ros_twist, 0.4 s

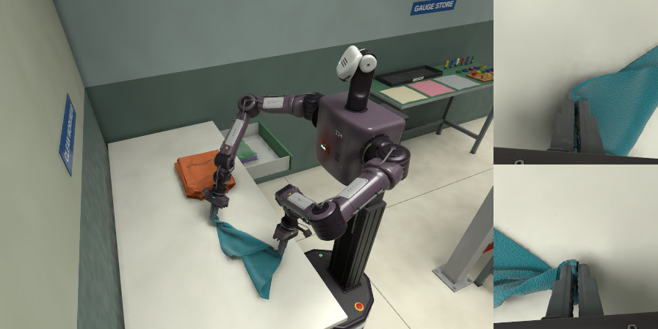R 576 -243 849, 38 20 -90, 47 -88 0, 5. L 377 75 859, 30 13 -95, 88 34 32, 3. Base. Camera 796 776 1921, -30 -74 -60, -92 39 -3

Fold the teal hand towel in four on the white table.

right_twist: {linear: {x: -0.030, y: -0.024, z: -0.033}, angular: {x: -0.05, y: 0.09, z: 0.05}}
right_gripper: {position: 0.004}
left_twist: {linear: {x: -0.046, y: -0.036, z: -0.037}, angular: {x: -0.07, y: 0.12, z: 0.03}}
left_gripper: {position: 0.002}
cmd_vel: {linear: {x: 0.000, y: 0.000}, angular: {z: 0.000}}
